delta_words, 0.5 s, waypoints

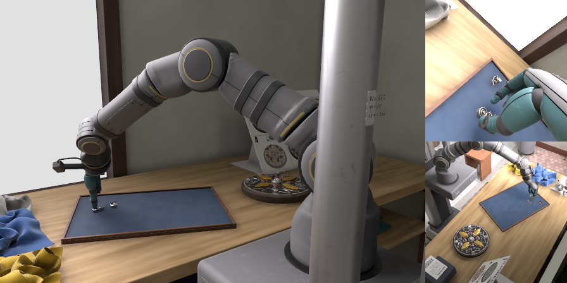R -293 337 872, 0 100 2, -28 -2 96, 14, tips 13 21 105, 13 58 105, 5 37 62. Base. Camera 373, 0 21 98, 100 0 0

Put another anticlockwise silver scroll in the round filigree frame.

R right 3 down 16 away 2 tipleft 1 close 1t500499500i500500500m500500500 B500500500
